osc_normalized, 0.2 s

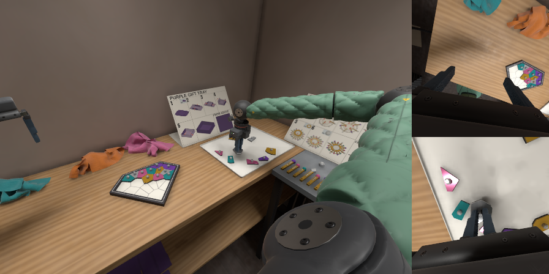R 515 -753 53, 0 0 -100, -9 -100 0, 11. L 788 -9 295, 0 0 -100, 0 -100 0, 110. Base. Camera 121 -73 552, 59 -64 -49, -74 -68 0

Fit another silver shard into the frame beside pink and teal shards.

[0.114, 0.249, 0.056, -0.001, -0.002, 0.152, 0.99, -0.001, 0.002, 0.000, 0.000, 0.000, 0.000, -1.00, 0.000, 0.000, 0.000]
